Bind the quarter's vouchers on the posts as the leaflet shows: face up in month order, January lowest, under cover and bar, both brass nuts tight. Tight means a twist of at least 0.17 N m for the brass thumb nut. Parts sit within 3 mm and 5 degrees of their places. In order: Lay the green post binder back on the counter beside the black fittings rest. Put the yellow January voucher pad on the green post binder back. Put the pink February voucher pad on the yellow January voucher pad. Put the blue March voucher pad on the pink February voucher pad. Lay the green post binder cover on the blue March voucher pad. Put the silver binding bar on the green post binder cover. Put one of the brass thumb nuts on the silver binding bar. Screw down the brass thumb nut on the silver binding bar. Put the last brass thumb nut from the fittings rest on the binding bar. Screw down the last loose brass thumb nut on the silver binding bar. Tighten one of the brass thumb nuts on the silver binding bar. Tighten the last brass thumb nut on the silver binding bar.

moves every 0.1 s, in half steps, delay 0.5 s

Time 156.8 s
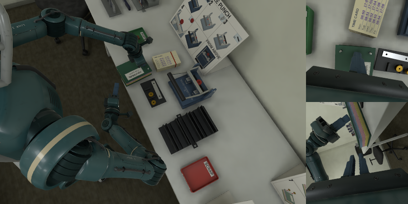C568 R468722362507507600490599494012e510683258 L503725392527596510538499408000e416651387

R501496498 L500456500500498500500
R500494500 L497434498493486500500
R499494502 L492428494484470498500
R500492500 L489446492474448498500
R500492500 L487472488466430499529
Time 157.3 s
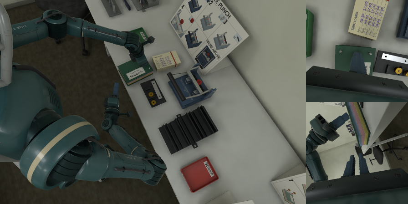C568 R468722362507507600490599494012e510682257 L503725392527596510538499408000e416650387

R500492500 L483492485464424501500e488502509
R500490500 L482498487465422504500
R500490500 L482500487464422505500
R502490501 L481504486464422508500
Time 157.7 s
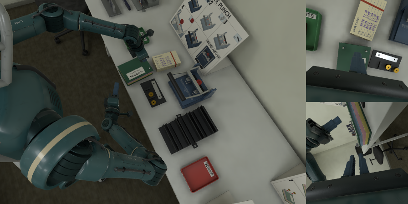C568 R468720362507507600490599494012e511682257 L502711392527596507553492415000e413645392

R502490501 L483506485464424511500
R500490500 L482508487465424514500
R500490500 L482508487465422517500e490512503
R500490500 L482508487467422521500e493508502
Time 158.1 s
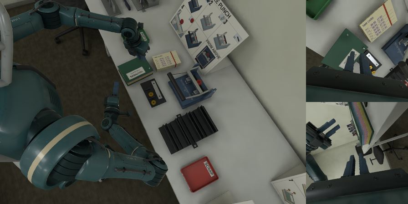C568 R468718362507507600490599494012e511681257 L499709389524597495589476462025e410647393

R500492500 L482508487468424523500e494508501
R500492500 L482508487468426523500
R500492500 L482506487469430525500
R500494500 L484506488474436525500
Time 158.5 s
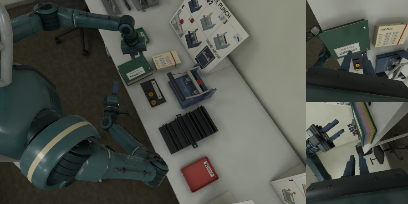C568 R468716362507507600490599494012e512681256 L495710386522596482596483523029e407650394

R500494500 L490506490479448522500
L493504492485464517500
R500498500 L495502496493482510500
L498500499498494503500
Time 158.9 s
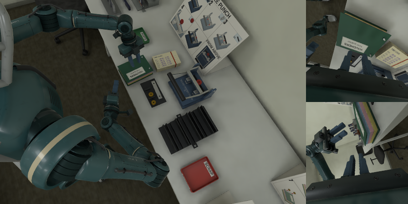C568 R468714362507507600490599494012e512680256 L491712383519594470568509572029e406653394

hold
hold
B501499499
B504495490
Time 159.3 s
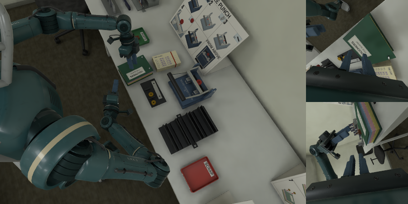C568 R468713362507507600490599494012e513680256 L489713381516592463538529588029e405655394

R500500500 B511487475
B516479461
L504502498500500500500 B519475455
B517478460
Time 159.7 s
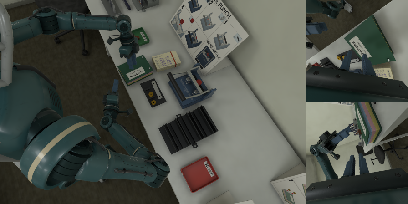C568 R468713362507507600490599494012e513680256 L489713381516591463537530588029e405655394

B511486474
hold
hold
hold
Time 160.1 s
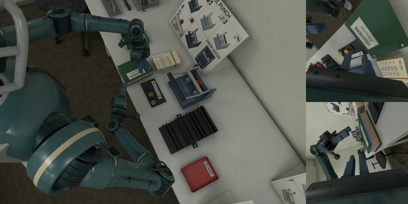C568 R485713355517507598490599495012e519680245 L508713372512591461545530584029e426655393

hold
hold
hold
L500500500
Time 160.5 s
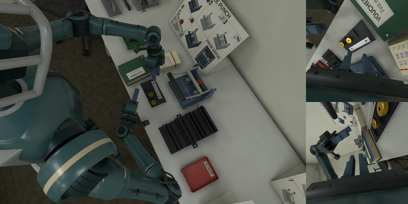C568 R493713351521507598489599495012e521680239 L516713367510591461549529582029e435655392

hold
hold
hold
L501502498498482506500
L501504498497464515500
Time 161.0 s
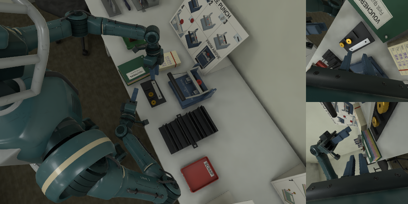C568 R492713351521507597489599495012e521680240 L516713367511591461549529582029e435655392

L500506497493446522500
L502506494491434526500
L502508494491426528500
L502508494490424530500
L504508495490424530500e501500498
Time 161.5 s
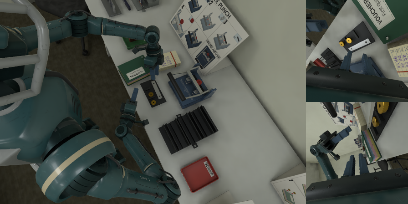C568 R492713351521507597489599495012e521680239 L516713367511591461537533587029e435655392

L502508497490424530500e500498500
L502508497489422532500e498502499
L502508494487422530500e498506499
L502508494489424529500
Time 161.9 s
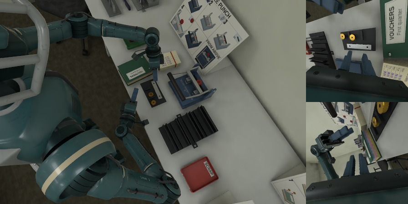C568 R492713351521507597489599495012e521680239 L516715365512591461480541589029e435657391

L501506496490424530500
L502508497489424532500
L504508495487424530500
L502508494489426529500
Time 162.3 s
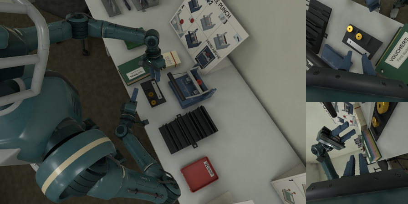C568 R492713351521507598489599495012e521680239 L517717364513591461427536558029e435657391

L502506494489434524500e500502500
L502506497490448520500
L501504498494462515500
L500502497497480508500
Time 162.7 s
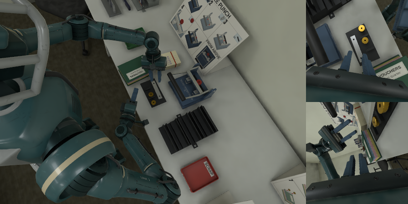C568 R492713351521507597489599495012e521680239 L518718363514591461402518506029e435659390

hold
L499500502500500500500
hold
L502504501
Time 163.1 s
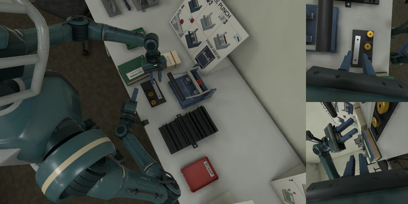C568 R492713351521507597489599495012e521680239 L518720363515591461406501466029e435659389

L500518503
L500534503
L499548502
L500552500
L500546500
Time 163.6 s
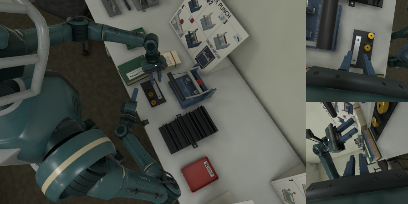C568 R492713351521507597489599495012e521680240 L518720363516591461407500463029e435660389

L502534501
L500518500
hold
hold
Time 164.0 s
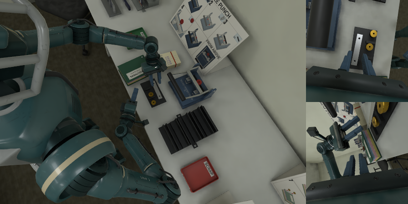C568 R492713351521507597489599495012e521680240 L518728363515591460407500463029e435663386

L500500500500500500471
hold
hold
hold
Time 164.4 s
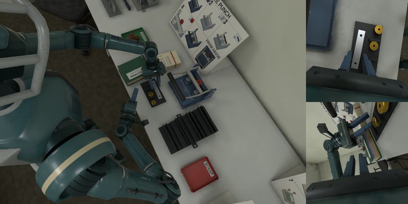C568 R492713351521507597489599495012e521680240 L518734363516590460407500463029e436665384

hold
hold
R492500514500500500488 L500486500
R482498531 L500470500
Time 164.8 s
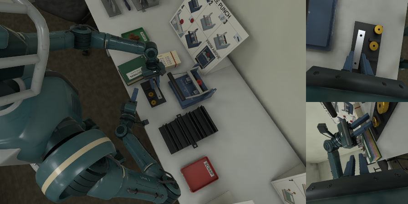C568 R492713351521507597489599495012e521680240 L518734363516591460407500463019e436665384

R473496547 L495456504500498500500
R467496558498502499500 L487448508500496500500e481476536
R463498567492506494500 L475434517500494500500
R463500570485510487500 L463430530499492502500
R470500565477516481500e463524584 L454444553499490502500
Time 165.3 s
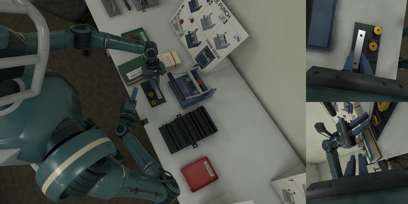C568 R490713354521507598489599495001e520682242 L518731363516591461407500463019e435664385

R474502555469520477500e460518588 L449466572499488502500
R477504548465520477500 L451488583499490502500
R480504540465518477500 L456500587498492499500
R484502535467516478500 L461508580500494500500
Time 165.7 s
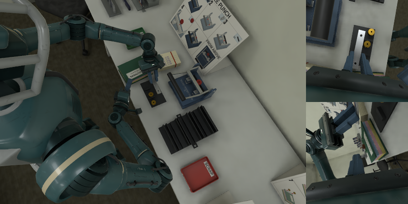C568 R483712368526511596494599490000e513688256 L513717367518591462409500459019e428659395

R485502531469514482500 L469512566500494500500
R488502523475510487500 L481520543
R491502516482506491500 L491524523500498500500
R495500506491504496500 L497516508
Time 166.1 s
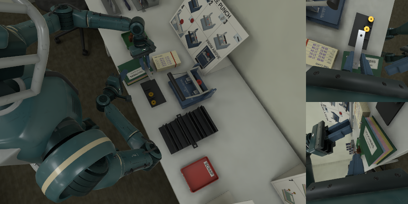C568 R478713379543527586508594467000e504692273 L503713384520591463412500452019e416657403

R499500502
R500500500500500500500 L500500500
hold
L503500502
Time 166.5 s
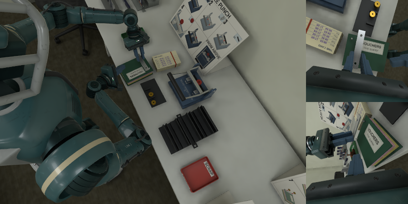C568 R475713384553537577515585449000e496692284 L498717394521590463414500450019e412658404

L513502510
L524506515
L525510516
L521514515
L511510508
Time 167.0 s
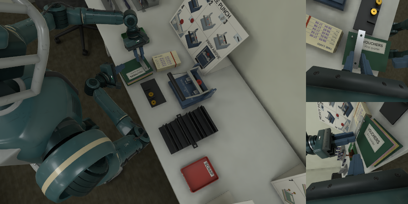C568 R475713384554538576515584448000e495692285 L498718395521591463414500450019e412658404

hold
hold
hold
L498502499
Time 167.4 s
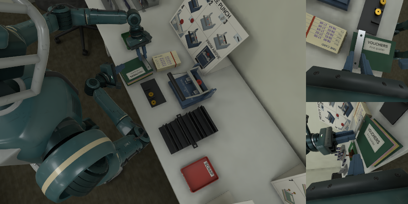C568 R475713384554538576515584448000e496692285 L502720397521590463414500450019e418658401

L498504499
L498508499
L500508500
L500508500
L500508500
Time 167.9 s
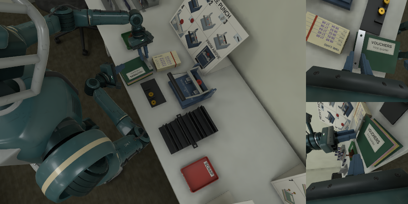C568 R475713384553538576515584448000e496692285 L503721398521590463414500450019e419658401

L500506500
L501504498
hold
L502502501
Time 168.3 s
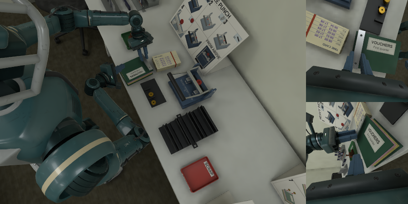C568 R475713384553538576515584448000e496692285 L503722398521590463414500450019e419659400

L502502501
L500502503
L499502502
L497504500
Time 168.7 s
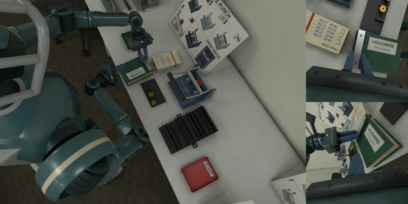C568 R475713384553538576515584448000e496692285 L503723398521591463414500450019e419659400

L497504498
L498506496
L502506497
L506502499
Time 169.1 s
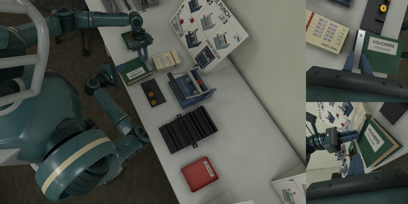C568 R475713384553538576515584448000e496692285 L503724398521590463414500450019e419660400

L503500500
L499502502
hold
hold
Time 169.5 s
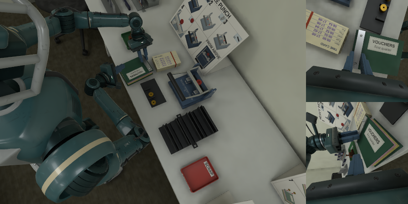C568 R475713384553538576515584448000e496692285 L502725398521591463414500450019e419660400

hold
L499500502502500501515
hold
hold
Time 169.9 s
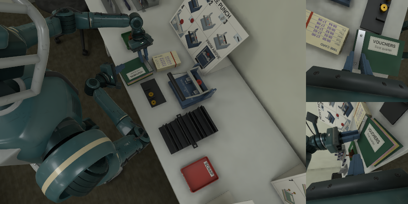C568 R475713384553538576515584448000e496692285 L503725398521590463414500450019e419660399

hold
hold
hold
L500480500
L502462494e492478514
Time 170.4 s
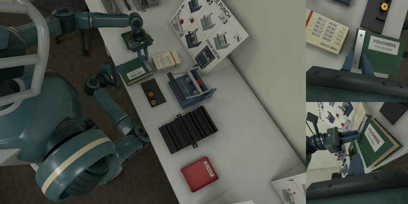C568 R475713384553538576515584448000e496692285 L503725398521591464414500450032e419660399

L507458468
L512466440
L518484419
L519498410502500501503
L519508407509504504500
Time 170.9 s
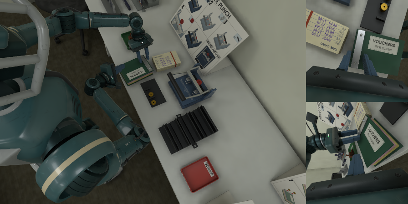C568 R475713384553538576515584448000e496692285 L503722398521591464414500450034e419658401

L518510409518506509500
L516510415526508512500
L514510421532510514500
L514508431534512515500e572478456
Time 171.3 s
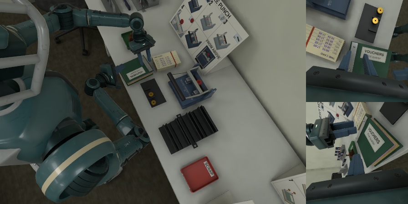C568 R475713384553538576515584448000e496692285 L506717384521591464414500450034e419658400

L511506441531512515500
L508504456525508513500
L505504466517506510500
L503502482
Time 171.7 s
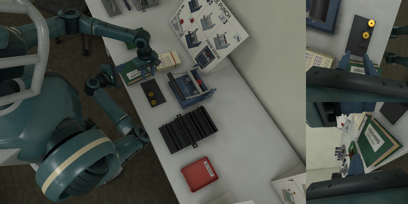C568 R475713384554538576515584448000e496692285 L509719365513597478411501454037e431657394

L501500496502502501500
hold
hold
L502516497
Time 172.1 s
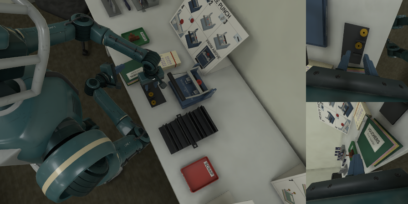C568 R475713384554538576515584448000e496692285 L511720353502600498408501461037e443654384

L504534495
L501548496
L500552500
L499546502
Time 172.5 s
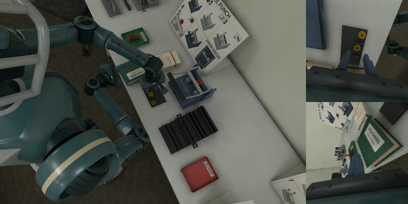C568 R475713384553538576515584448000e496692285 L511720352500600500407500462037e444654384

L500534500
L500518500
hold
hold
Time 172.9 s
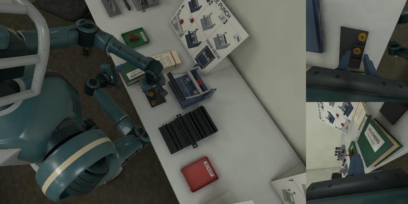C568 R475713384553538576515584448000e496692285 L512728351500600500407500462037e444658381

L500500500500500500463
hold
hold
hold
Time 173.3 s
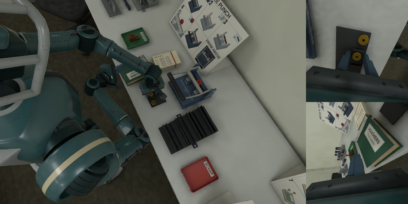C568 R475713384553538576515584448000e496692285 L512734351500600500407500462037e444661379

hold
hold
hold
hold
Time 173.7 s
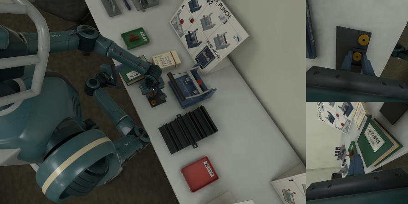C568 R475713384553538576515584448000e496692285 L512734351500600500407500462024e444661379

L500486500
L499472502e500480513
L497460510
L493458527
L487462555
L482468579
L478472591499494502500
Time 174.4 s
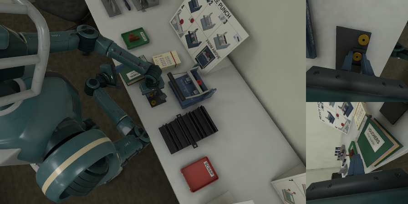C568 R475713384553538576515584448000e496692285 L512732351500600500407500462024e444659380

L477476592499486502500
L478478593500470500500e463480540
L478478593501456498500
L478478593502442501500
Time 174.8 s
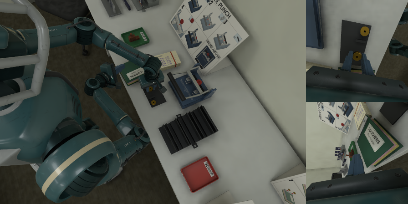C568 R475713384553538576515584448000e496692285 L510724360500600500407500462024e439654388

L477478592502432501500
L481484583500432500500
L483494570501440498500
L490512544500462500500
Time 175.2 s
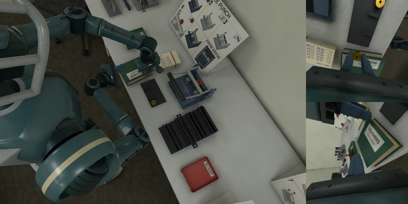C568 R475713384553538576515584448000e496692285 L505718380500600500415500448024e431651397

L496522519500484500500
L499518504
L500506500503498500500
L500500500
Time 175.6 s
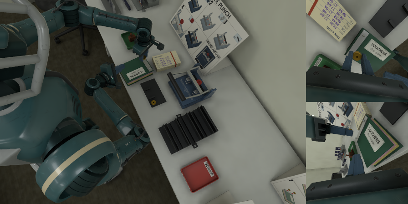C568 R475713384553538576515584448000e496692285 L500715399500600500449499414024e425650401

L500500500500500500500
hold
hold
L501504498500492500500
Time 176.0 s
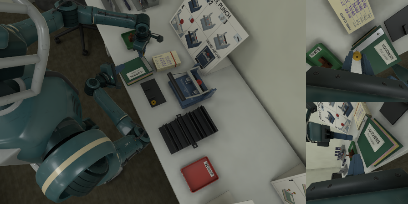C568 R475713384553538576515584448000e496692285 L499718403500600500460500408024e425651401

L502510497500484500500e504498498
L502512497500482500500
L503510500500486500500
L501510498500492500500
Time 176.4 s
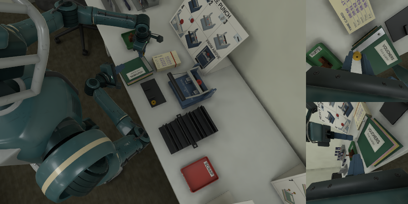C568 R475713384553538576515584448000e496692285 L499718403500600500460500408024e425651401

L500508500
L503504500
L503504500
L501502498
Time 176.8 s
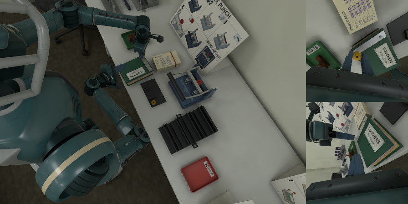C568 R475713384553538576515584448000e496692285 L500720403500600500470500404024e426652400

L497502498
L496502499
L496502502
L498504503
